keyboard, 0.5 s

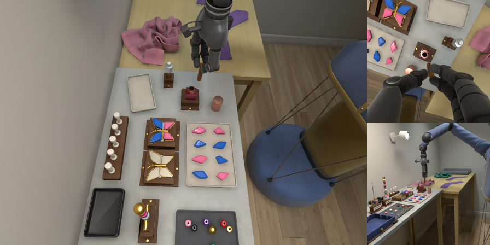R 88 477 473, -3 100 5, -34 -6 94, 2, tips 0 -12 177, 15 11 178, -15 12 178. Camera 637, 5 87 49, 100 -6 0

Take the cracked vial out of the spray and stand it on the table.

> d33 f45 w36 x2
